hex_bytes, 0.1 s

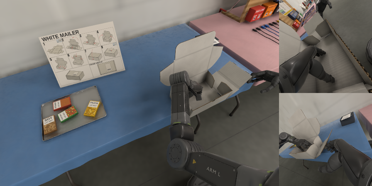R 563 623 530, -85 38 -36, -42 -7 90, 68, tips 15 6 124, 21 87 125, 4 90 125, -12 89 122, -27 91 109. L 242 678 501, 1 100 1, -86 2 -51, 94, tips 15 8 124, 20 -99 126, 4 -102 124, -12 -105 121, -28 -100 104. Base. Camera 1454, -5 77 63, 100 6 0

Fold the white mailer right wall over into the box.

85E8367F78DC75670D4E780080080080080080080080080080080080080080080080080080080080080000B800800800800800800800800800800800800800800800800800800
